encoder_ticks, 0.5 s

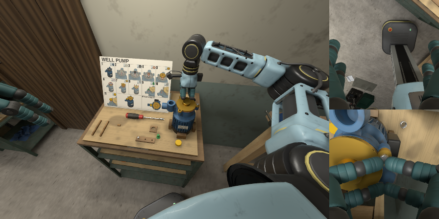R joints 92 64 -83 105 93 -98 67, 462 -291 1011, 0 0 -100, 90 -43 0, 0, tips 19 -8 109, 19 8 109, -19 6 107, -19 -5 107. L joints 152 49 -116 110 -46 100 -35, 362 195 1206, 0 0 -100, 0 -100 0, 112, tips 19 66 131, 19 -66 131, -19 -66 131, -19 66 131. Torso joints 695. Base. Head -24 49. Camera 124 -33 1392, 60 -27 -75, -41 -91 0
3091,2775,1100,3247,3104,939,2810,0,19,-8,109,19,8,109,-19,6,107,-19,-5,107,3781,2607,725,3295,1520,3189,1651,112,19,66,131,19,-66,131,-19,-66,131,-19,66,131,695,0,0,2048,1773,2602

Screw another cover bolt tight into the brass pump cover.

3079,2752,1111,3208,3093,930,2398,11,19,-14,109,19,15,109,-19,11,108,-19,-11,108,3782,2607,725,3295,1520,3189,1651,112,19,66,131,19,-66,131,-19,-66,131,-19,66,131,695,0,0,2048,1774,2602
